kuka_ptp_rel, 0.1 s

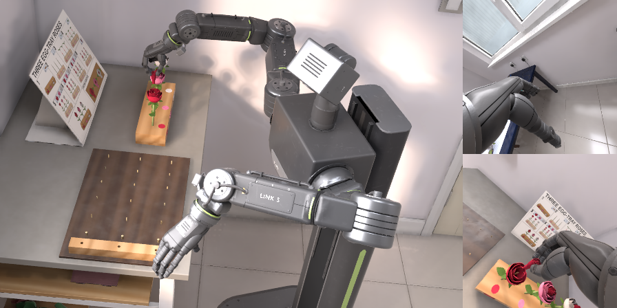R joints 84 113 -73 113 82 -65 25, 360 -554 259, 0 0 -100, 93 -38 0, 8, tips 13 29 104, 20 50 105, 6 49 105, -8 35 47, -18 35 43. L joints -18 131 32 118 93 -65 74, 483 272 353, 0 0 -100, -94 -34 0, 81, tips 13 10 103, 18 -89 104, 3 -90 105, -11 -90 102, -24 -88 86. Torso joints 688. Base. Camera 726 1116 1402, -28 -71 -65, -95 29 10

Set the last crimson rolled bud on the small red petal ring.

R: PTP_REL {A1 -0.28, A2 0.35, A3 -0.96, A4 0.44, A5 -0.45, A6 1.17, A7 0.35}
R: GRIP(0.0)
